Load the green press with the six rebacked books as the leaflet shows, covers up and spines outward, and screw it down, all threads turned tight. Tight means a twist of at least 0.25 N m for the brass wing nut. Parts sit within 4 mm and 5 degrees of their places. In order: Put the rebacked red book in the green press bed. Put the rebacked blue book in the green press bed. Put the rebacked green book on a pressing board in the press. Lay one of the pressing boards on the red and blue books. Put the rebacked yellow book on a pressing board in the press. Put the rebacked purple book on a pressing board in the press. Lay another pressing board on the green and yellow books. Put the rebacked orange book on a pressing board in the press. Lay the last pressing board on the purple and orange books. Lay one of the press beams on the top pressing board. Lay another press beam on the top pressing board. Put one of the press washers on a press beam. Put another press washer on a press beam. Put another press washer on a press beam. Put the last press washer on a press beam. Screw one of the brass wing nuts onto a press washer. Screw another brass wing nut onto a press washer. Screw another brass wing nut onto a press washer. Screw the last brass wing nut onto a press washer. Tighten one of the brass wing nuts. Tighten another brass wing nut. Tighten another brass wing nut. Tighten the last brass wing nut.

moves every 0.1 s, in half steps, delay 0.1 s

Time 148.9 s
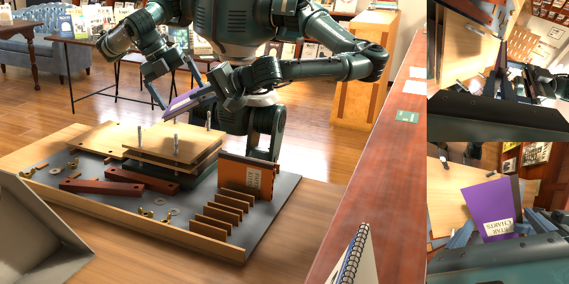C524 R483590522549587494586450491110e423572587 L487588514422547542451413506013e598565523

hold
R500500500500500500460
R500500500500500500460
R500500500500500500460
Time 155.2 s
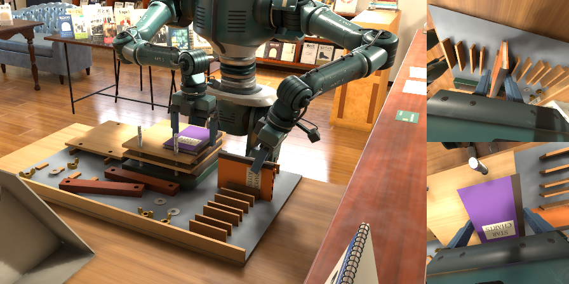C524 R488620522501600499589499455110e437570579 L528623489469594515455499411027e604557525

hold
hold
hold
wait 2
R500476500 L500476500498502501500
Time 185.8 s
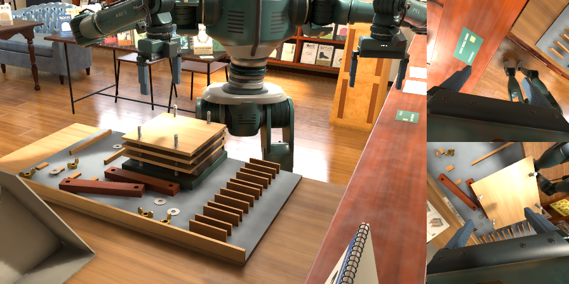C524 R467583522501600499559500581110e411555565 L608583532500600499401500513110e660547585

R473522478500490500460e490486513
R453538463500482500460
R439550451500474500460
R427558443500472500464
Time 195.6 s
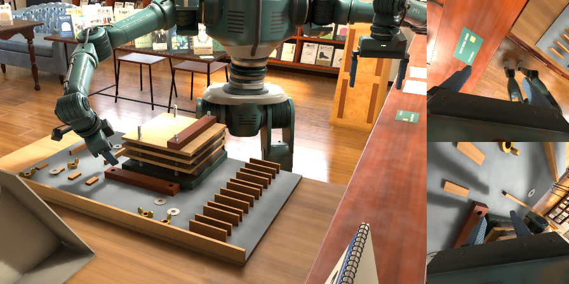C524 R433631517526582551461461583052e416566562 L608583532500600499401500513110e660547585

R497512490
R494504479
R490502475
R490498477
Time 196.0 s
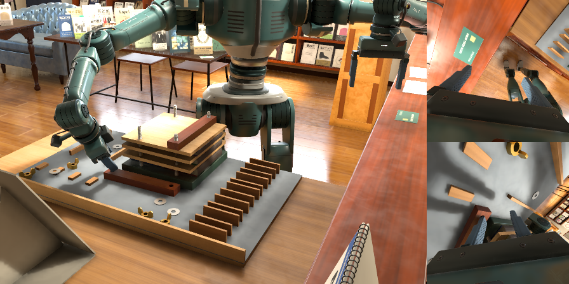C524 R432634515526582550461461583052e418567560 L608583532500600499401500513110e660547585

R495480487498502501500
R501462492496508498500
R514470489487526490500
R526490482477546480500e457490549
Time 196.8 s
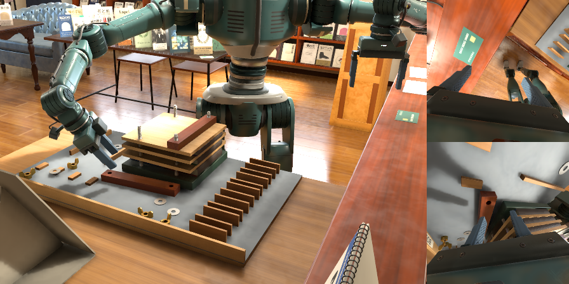C524 R437629507555582516494484599052e409565571 L608583532500600499401500513110e660547585

R520500474474552477500
R512498483482536484500
R505500491490520490500
hold
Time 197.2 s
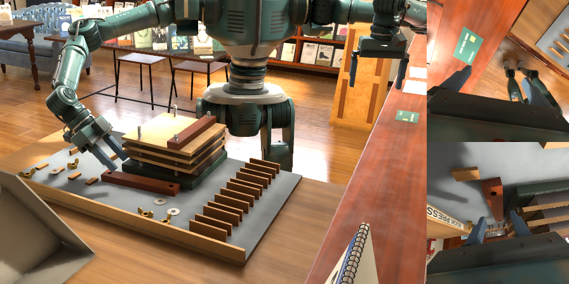C524 R442629502567571479530500596052e403563584 L608583532500600499401500513110e660547585

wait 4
R501500502
hold
R501500502
hold
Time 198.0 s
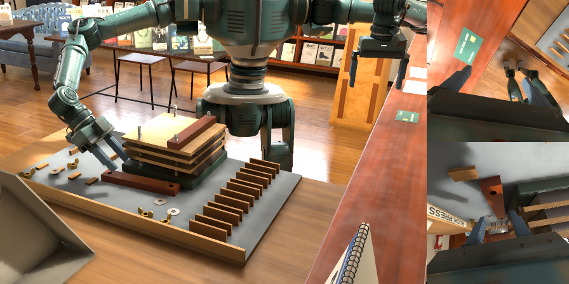C524 R442629502568570476533501594052e403562585 L608583532500600499401500513110e660547585

hold
hold
R500514500500502500500
R502530499
R502542499500504500500
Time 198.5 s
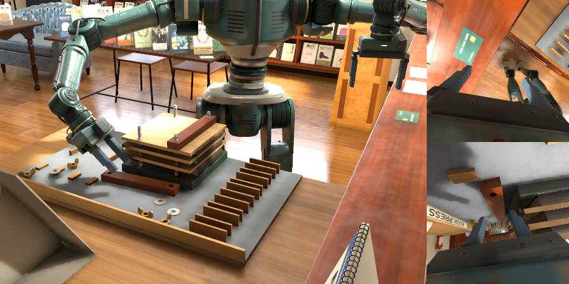C524 R442631502567570475533501594052e403563585 L609583532500600499401500513110e660547585

R500542497
R500534500
R500524500
Re501498494
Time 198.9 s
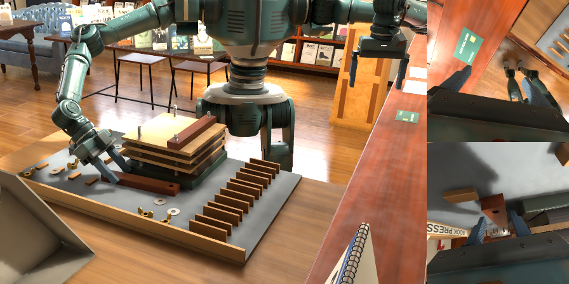C524 R442638501567569474535501594052e404567584 L608583532500600499401500513110e660547585

hold
hold
hold
R500500500500500500460
R500500500500500500460
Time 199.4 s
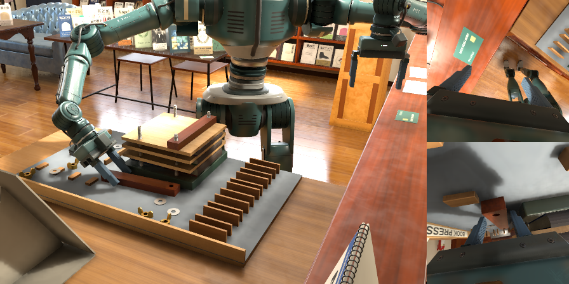C524 R442639501567570474535501594052e405567583 L609583532500600499401500513110e660547585

R500500500500500500460
R500500500500500500460
R500500500500500500466
hold
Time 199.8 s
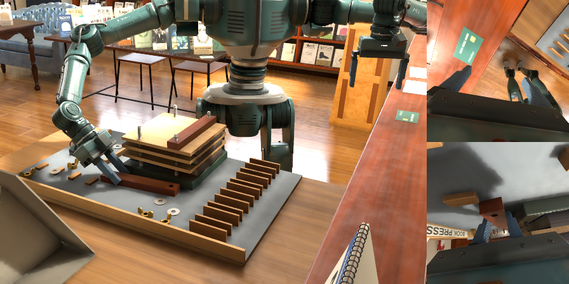C524 R442639501567570474535501594034e405567583 L608583532500600499401500513110e660547585

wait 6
R500478500
R500452500
R499418498
R500394500
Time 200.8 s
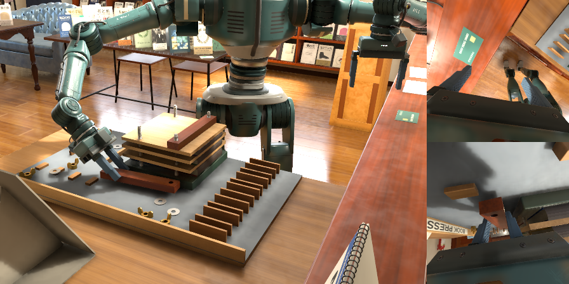C524 R442635501567570474535501594033e403564584 L608583532500600499401500513110e660547585

R499378498
R500378500
R502378503500496500500
R508388507500486500500
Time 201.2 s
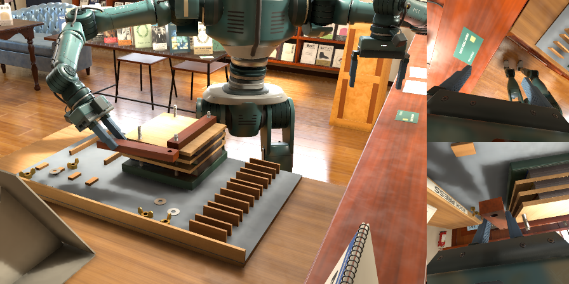C524 R442611502567570474535501594033e400555589 L608583532500600499401500513110e660547585

R523430523500456497500
R537474537500426497500e520528441
R543502548502406499500e531536423
R543508552500396500500e541534412
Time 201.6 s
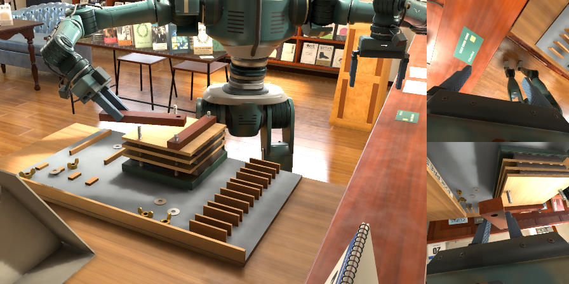C524 R446595507571570495506502600033e401554585 L608583532500600499401500513110e660547585

R542512554502394499500
R538510552502396499500
R530510545502408499500e542506434
R523510536500424500500e530488451
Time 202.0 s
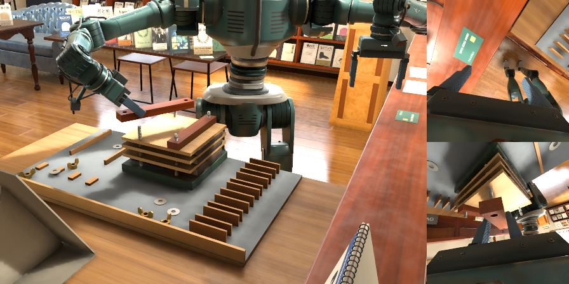C524 R454597518555571544437501578033e410561568 L608583532500600499401500513110e660547585

R516514523500450500500e519488470
R508518514502470499500e514496482
R502514506
hold
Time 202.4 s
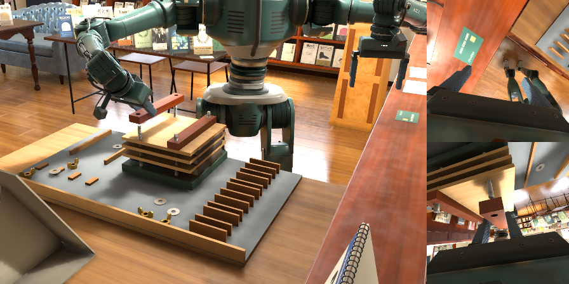C524 R458600523533571562411501546033e415559561 L609583532500600499401500513110e660547585

R500500500500500500500
hold
hold
hold
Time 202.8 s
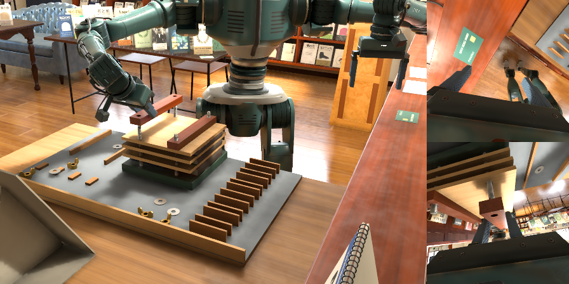C524 R458601523532571562411501545033e415559560 L608583532500600499401500513110e660547585

R500508500
R501514502e498496501
R501518502e500494497
R500516500e500496500
R499526498e503504498
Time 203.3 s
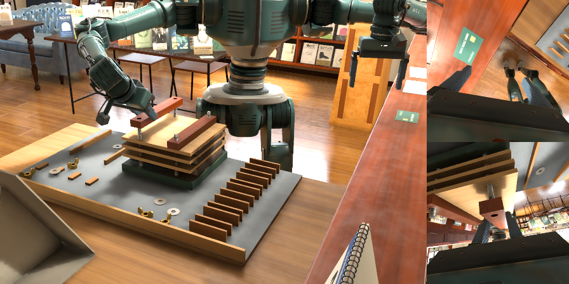C524 R458603523532571563411501545033e415559560 L608583532500600499401500513110e660547585

R500534500
R500536500
R500532500
R500520500
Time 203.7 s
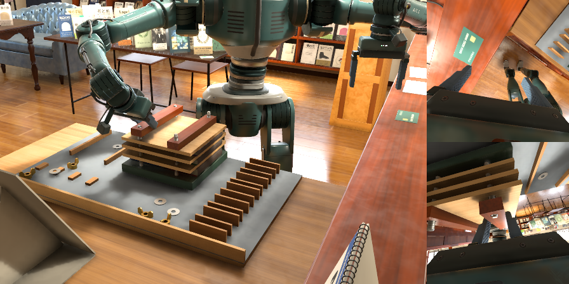C524 R458610523532571562411501545033e416560560 L608583532500600499401500513110e660547585

R500506500499502498514
hold
R500500500500500500500
hold
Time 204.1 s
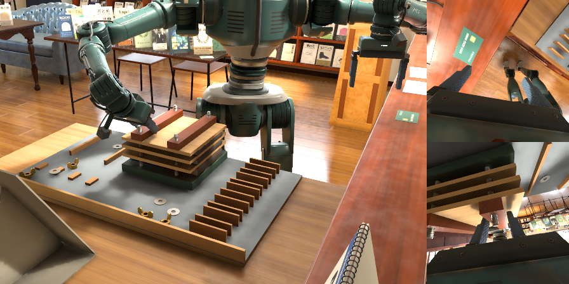C524 R458612523533571562411502546044e416561560 L608583532500600499401500513110e660547585

hold
hold
R500474500
R495452506497500502495
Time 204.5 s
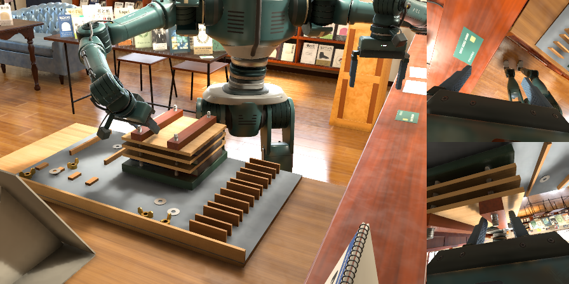C524 R458612523533571562411502545047e416561560 L608583532500600499401500513110e660547585

R472454532480500510500
R447476562464500518500
R429512581454500523500
R425548586451500525500
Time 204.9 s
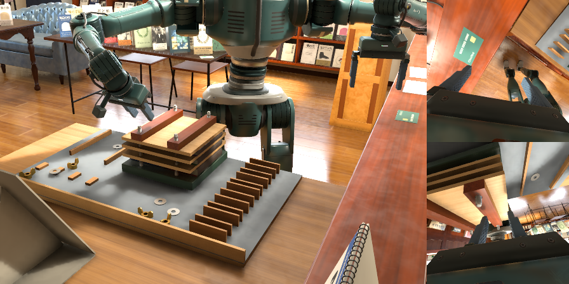C524 R452605530527581552411501545042e407555571 L609584532500600499401500513110e660547585

R429574581453498524500
R434586574456498522500
R439588568460498521500
R444582561464500518500
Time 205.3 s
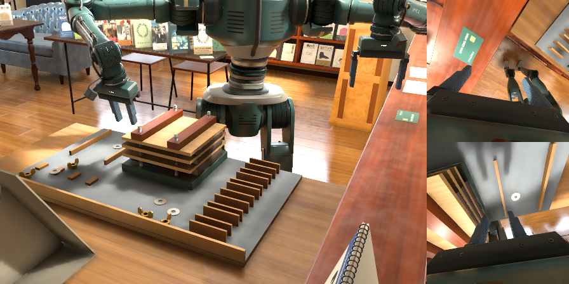C524 R437619546512597521411501545042e397545599 L608583532500600499401500513110e660547585

R459562548471500512500e503466559
R472540532481500508500
R487518513489500506500
R497506505
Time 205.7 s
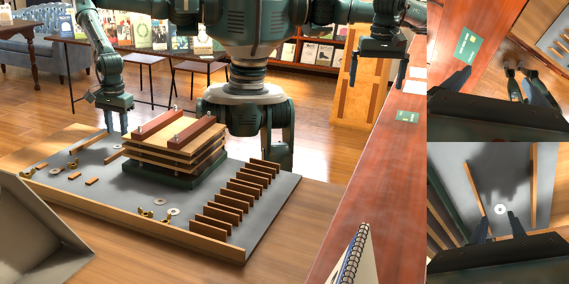C524 R428632556502600500411502545042e397537613 L608583532500600499401500513110e660547585

hold
hold
hold
R500514500
R500530500
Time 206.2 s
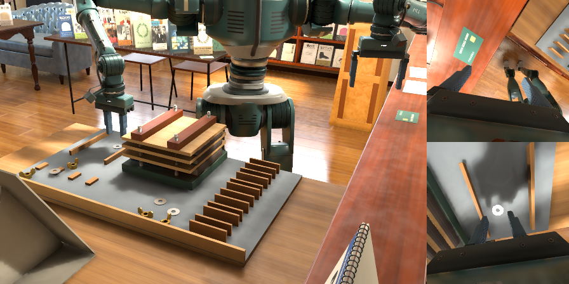C524 R427633557500600499411501545042e397537613 L608583532500600499401500513110e660547585

R503542500
R503542500
R501534502
R500522500
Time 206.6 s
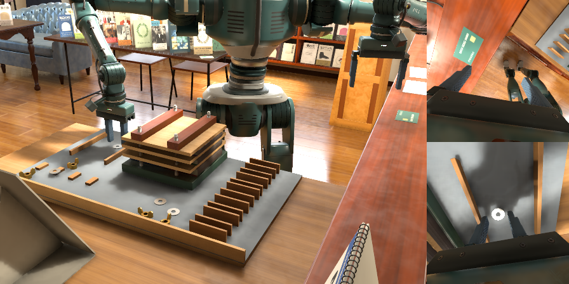C524 R428641557500600499411501545042e397540609 L608583532500600499401500513110e660547585

R500512500
hold
R500504500500500500494
hold
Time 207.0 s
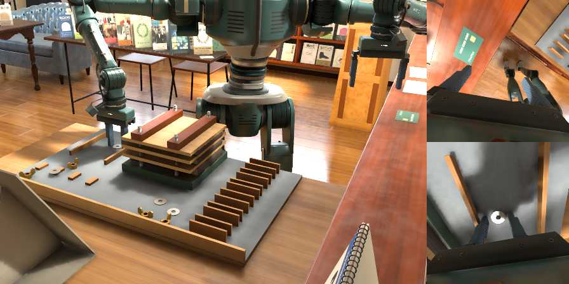C524 R428643557500600499411501545042e397541607 L609583532500600499401500513110e660547585

R498504501500500500494
R498504501500500500494
hold
R500504500500500500494
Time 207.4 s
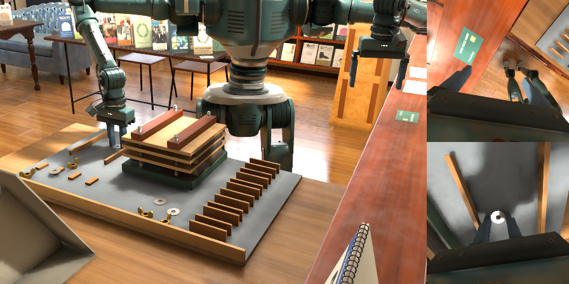C524 R428643557501600499411501545030e397540608 L609583532500600499401500513110e660547585

hold
R500504500500500500494
hold
R500504500500500500494
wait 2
R502480496
R507452489
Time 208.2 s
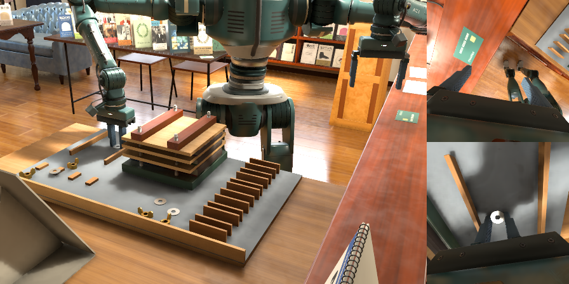C524 R428643557501600499411501545027e397541607 L609583532500600499401500513110e660547585

R527426469
R546412449
R556408436
R561408432
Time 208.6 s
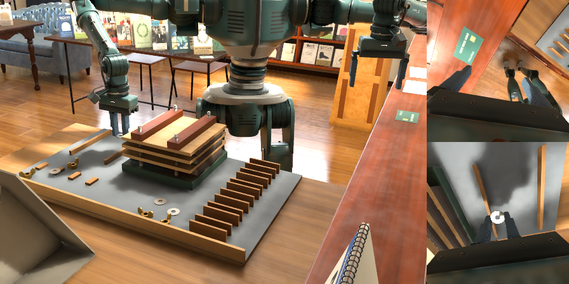C524 R433630552501600498411501545027e397539609 L609583532500600499401500513110e660547585

R566412428
R569418423
R576436415e522538389
R581454409
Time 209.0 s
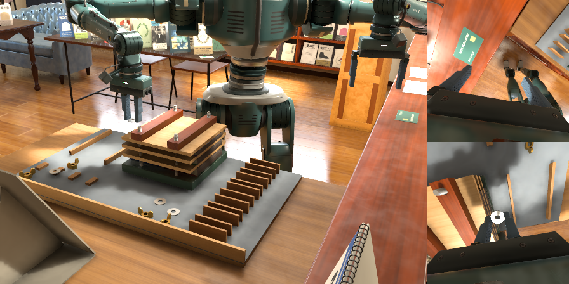C524 R446611537501600499410501544027e398546595 L608583532500600499401500513110e660547585

R585472404
R587482404
R586486405
R579486410
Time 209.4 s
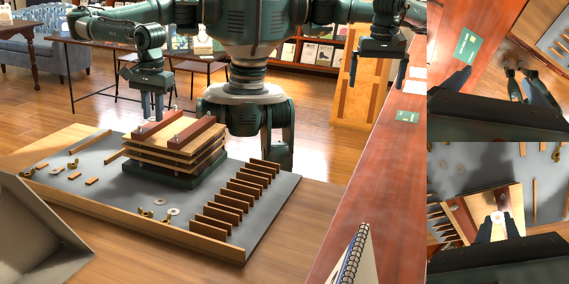C524 R464604518501600500410501544027e408554569 L608583532500600499401500513110e660547585

R563490431
R543494451e541498455
R522498476e520496480
Re505494494
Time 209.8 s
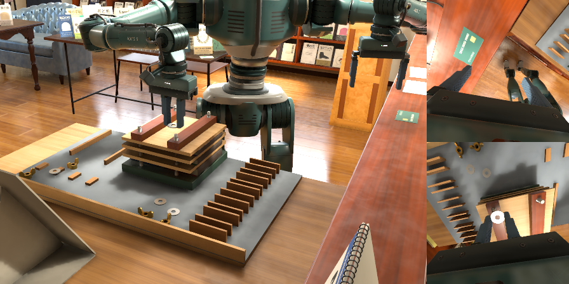C524 R478601503501600500410501544027e421556553 L609583532500600499401500513110e660547585

hold
hold
hold
hold
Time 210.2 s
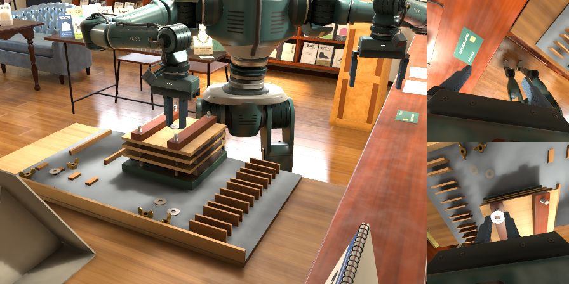C524 R478601502501600499410501544027e422555552 L608583532500600499401500513110e660547585

R497514500498500501500
R497526500497500502500
R498528501
R498522501
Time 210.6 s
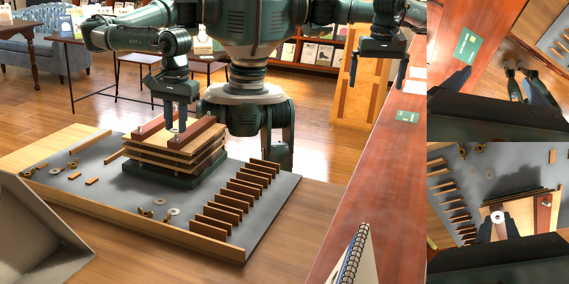C524 R478604502500600498410501544027e421556553 L608583532500600499401500513110e660547585

R500518500
R500518500
R500518500
R500516500
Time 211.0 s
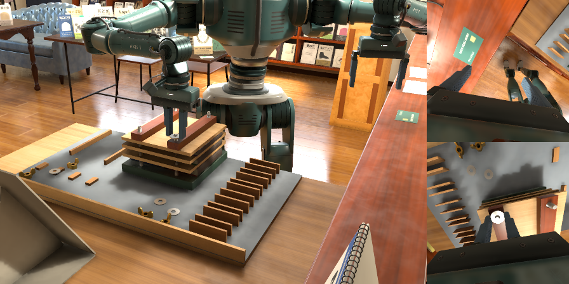C524 R478608502500600498410501544027e421557553 L608583532500600499401500513110e660547585

hold
R500504500500500500514
hold
hold
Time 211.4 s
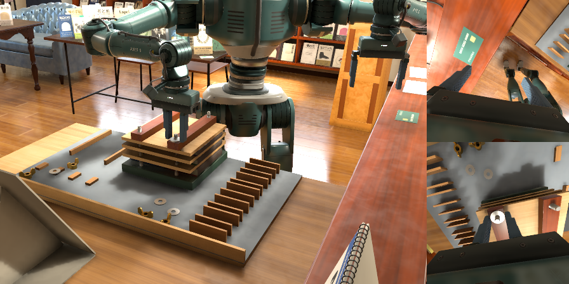C524 R478610502500600498410501544036e421558553 L608583532500600499401500513110e660547585

hold
hold
hold
R497474500
R487452500
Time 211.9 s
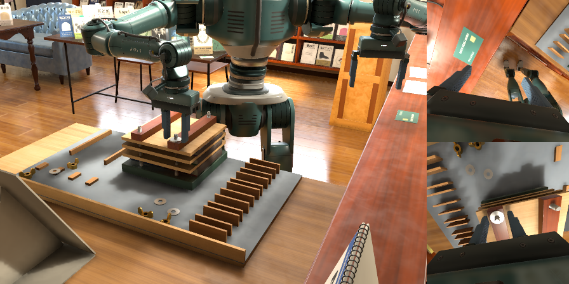C524 R478610502500600498410501544041e421558553 L608583532500600499401500513110e660547585

R447456506
R401482513
R374510517
R370532518
